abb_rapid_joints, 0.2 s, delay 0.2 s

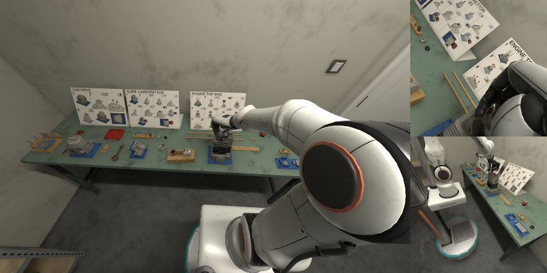R joints -2 -3 133 52 27 -86, 540 115 1032, 6 5 -100, 85 52 8, 0, tips 24 54 154, 26 78 157, 9 62 93, -14 58 83, -30 58 75. Torso joints 569. Base. Head 3 49. Camera 18 161 1632, 65 3 -76, 5 -100 0
MoveAbsJ [-2.2,-2.8,132.8,51.9,26.6,-86.0], vmax, fine, tool0;
g_MoveTo 0.0;
Set_thumb [23.5,53.6,154.2];
Set_index [25.9,78.0,157.5];
Set_middle [9.0,62.1,93.1];
Set_ring [-13.6,57.8,82.8];
Set_little [-30.2,57.8,75.0];
Set_torso [569.4];
Set_base [0.0,0.0,0.0];
Set_head [3.1,49.5];

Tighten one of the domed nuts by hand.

MoveAbsJ [-3.3,-5.1,137.1,66.8,19.6,-92.5], vmax, fine, tool0;
g_MoveTo 0.6;
Set_thumb [25.3,64.1,149.8];
Set_index [28.1,66.5,151.3];
Set_middle [9.0,62.6,90.0];
Set_ring [-14.8,60.0,80.0];
Set_little [-30.3,59.1,72.4];
Set_base [0.0,0.1,0.0];
Set_head [3.2,49.5];
